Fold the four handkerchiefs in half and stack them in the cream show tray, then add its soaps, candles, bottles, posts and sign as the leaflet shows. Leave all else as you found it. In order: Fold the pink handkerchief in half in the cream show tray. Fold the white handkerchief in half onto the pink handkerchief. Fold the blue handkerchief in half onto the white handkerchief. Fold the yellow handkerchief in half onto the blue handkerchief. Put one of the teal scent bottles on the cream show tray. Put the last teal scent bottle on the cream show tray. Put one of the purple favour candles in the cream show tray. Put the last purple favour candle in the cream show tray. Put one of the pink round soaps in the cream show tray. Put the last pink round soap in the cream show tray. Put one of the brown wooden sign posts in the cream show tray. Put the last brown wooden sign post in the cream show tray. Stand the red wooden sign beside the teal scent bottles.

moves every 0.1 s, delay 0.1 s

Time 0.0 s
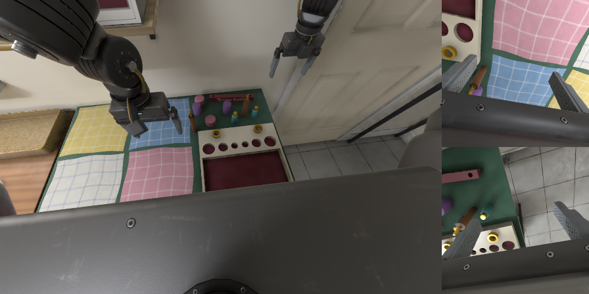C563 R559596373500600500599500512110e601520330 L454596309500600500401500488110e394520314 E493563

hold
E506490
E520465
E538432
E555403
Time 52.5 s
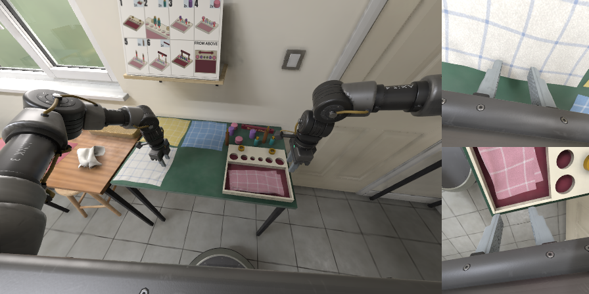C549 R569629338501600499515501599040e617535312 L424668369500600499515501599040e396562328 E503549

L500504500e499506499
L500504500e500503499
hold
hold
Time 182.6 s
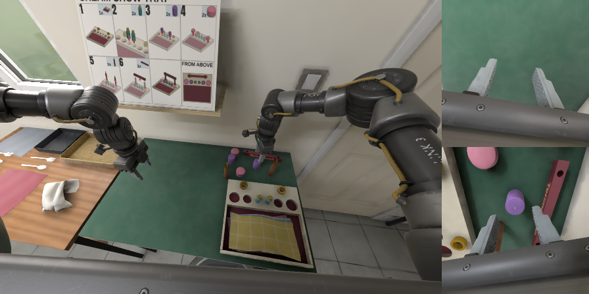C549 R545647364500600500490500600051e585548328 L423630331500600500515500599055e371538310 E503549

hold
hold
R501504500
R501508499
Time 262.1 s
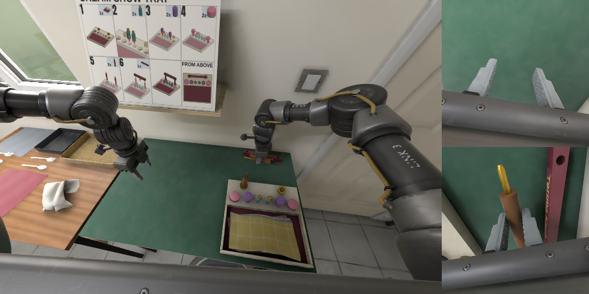C549 R546657365504600500515499599021e582556329 L423630331500600500515500599055e371538310 E503549

R505487493502500511500
R506488492501500512500
R506489492501500512500
R506490492502500512500
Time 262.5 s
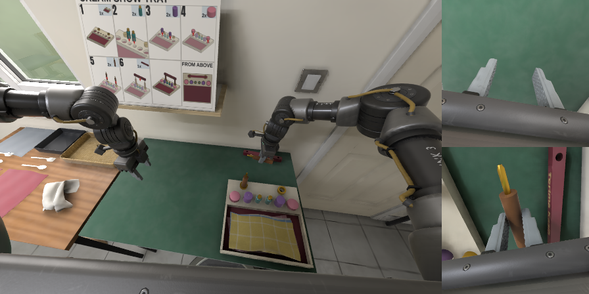C549 R548651362486599503515500599021e602554323 L423630331500600500515500599055e371538310 E503549

R506491491502500512500
R506492490502500513500
R506493491502500514500
R507494490502500514500
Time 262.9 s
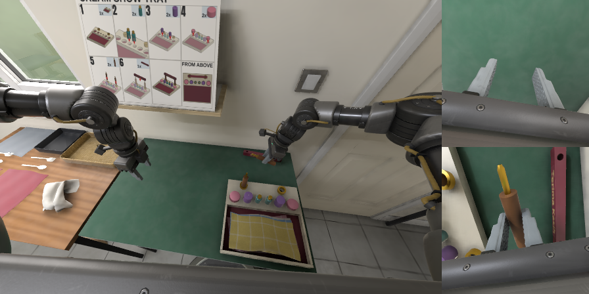C549 R551647359471595505515499599021e613556317 L423630331500600500515500599055e371538310 E503549

R508493490502500514500e532507477
R509493489502500515500e532508474
R508494489502500515500e529510474
R509495489502500515500
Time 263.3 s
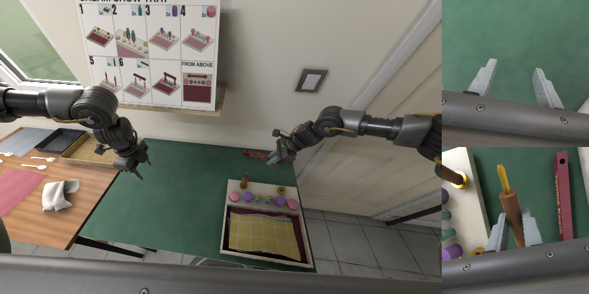C549 R554644354449586508515499599021e630560304 L423629331500600500515500599055e371537310 E503549

R509494488502500515500
R509495488502500515500
R509495488503500514500
R508495488503500514500
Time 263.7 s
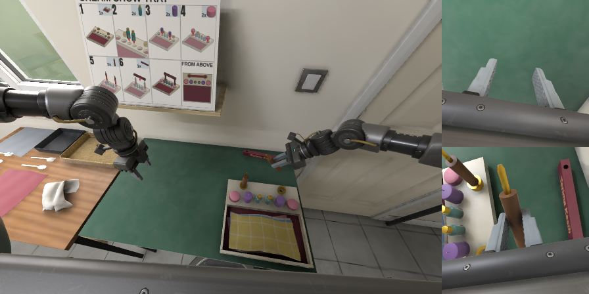C549 R558642350434574510515500599021e638564295 L423630331500600500515500599055e371538310 E503549

R508495487502500514500
R507496487502500514500
R507497487502500514500
R507497487502500513500
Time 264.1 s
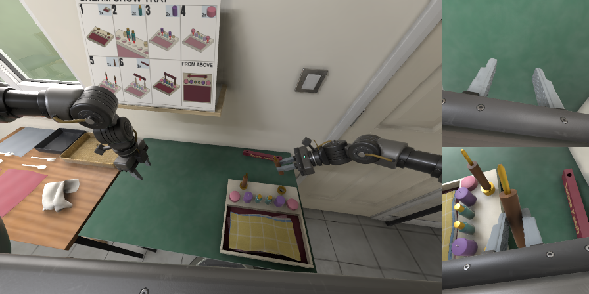C549 R561640344420559513516499599021e645569285 L423630331500600500515500599055e371538310 E503549

R507498486502500512500
R506498485502500512500
R505498486502500512500
R505498486502500511500
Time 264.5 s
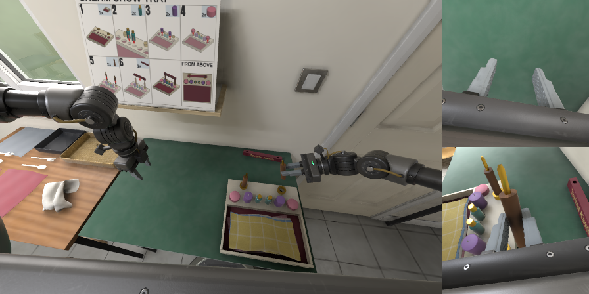C549 R564639339411543514516499599021e648573277 L423630331500600500515500599055e371538310 E503549

R504499487502500510500
R503499488501500510500
R501499489501500509500
R500500490502500508500
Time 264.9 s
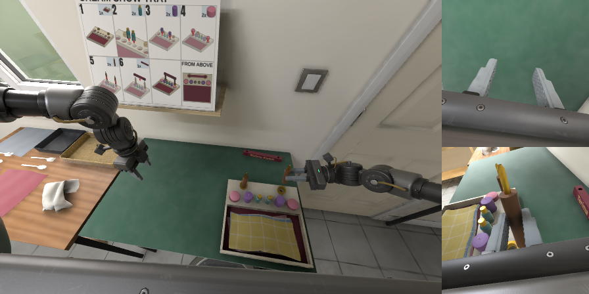C549 R566639332405527515516500599021e650578270 L423630331500600500515500599055e371538310 E503549

R499502491501500507500
R499505492501500505500
R499507493501500504500
R499508494500500503500
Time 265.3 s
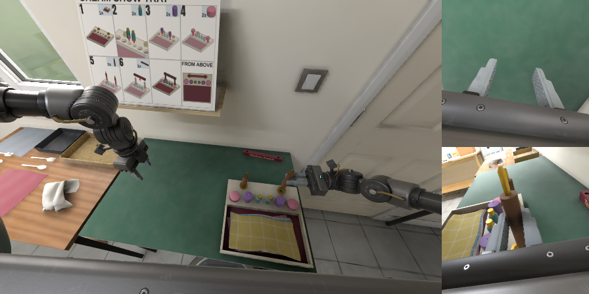C549 R566640329403519515516499599021e650581268 L423630331500600500515500599055e371538310 E503549

R499508496500500502500
R499505497
R499502499
hold
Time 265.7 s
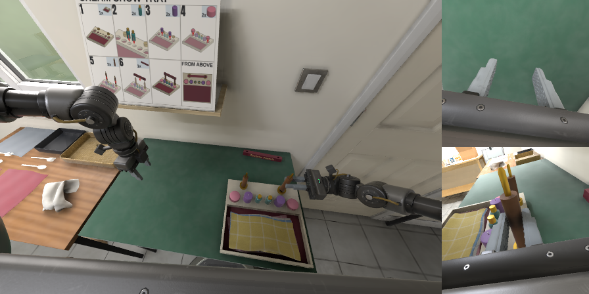C549 R565643327402515515516499599021e649583268 L423630331500600500515500599055e371538310 E503549

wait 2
R500501500
R500502500
R500503500
R501503500
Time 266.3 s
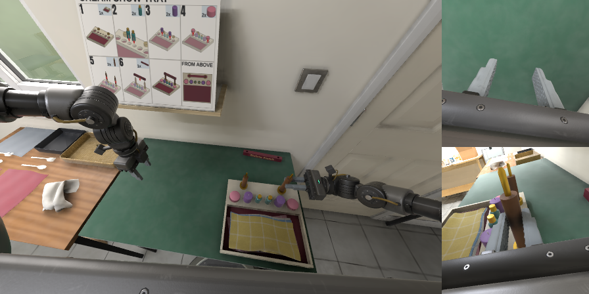C549 R565643327402516515516499599021e649584268 L423630331500600500515500599055e371538310 E503549

R500503500e498500505
R500503500
R500503500
hold
